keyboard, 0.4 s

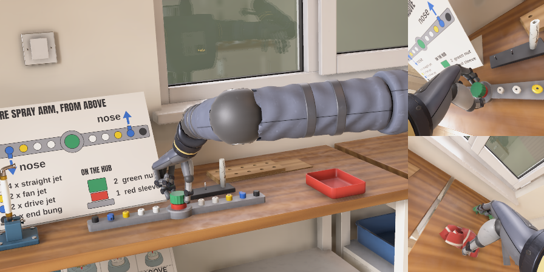R 660 262 1505, 0 100 0, -18 0 98, 96, tips 15 -12 123, 21 106 124, 4 106 125, -13 107 122, -28 104 102. L -87 465 1288, 1 100 -1, 68 -1 -73, 44, tips 16 -17 124, 24 -76 125, 6 -76 125, -10 -40 66, -21 -39 59. Base. Camera 1314, -1 24 97, 100 6 0

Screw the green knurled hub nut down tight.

L> a1 r1 q39 x1
